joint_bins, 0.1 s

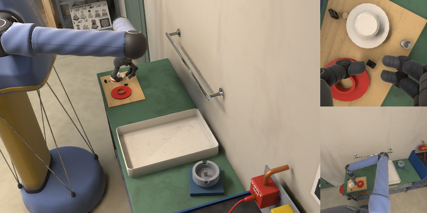R joints 85 7 -107 113 -71 -11 159, 509 158 49, -4 8 -100, 81 58 2, 27, tips 0 -26 158, 15 24 160, -15 24 160. Torso joints 727. Base. Camera 784 -1606 1281, -4 77 -64, 100 -1 -7

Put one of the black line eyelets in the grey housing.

127 127 128 128 126 126 137 46 128 128 128 128 128 128 128 128 128 128 128 128 128
